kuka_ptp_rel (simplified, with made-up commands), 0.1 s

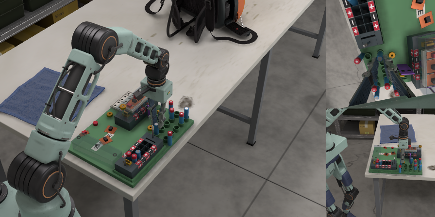R joints -26 43 0 89 -1 48 2, 527 240 948, 0 -1 -100, -42 91 -1, 16. Torso joints 423. Base. Camera -101 -791 2066, 40 64 -66, 84 -54 0

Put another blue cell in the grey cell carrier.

PTP_REL {A1 0.05, A2 -0.96, A3 0.09, A4 -0.30, A5 -0.06, A6 1.29, A7 -0.20}
GRIP(11.6)
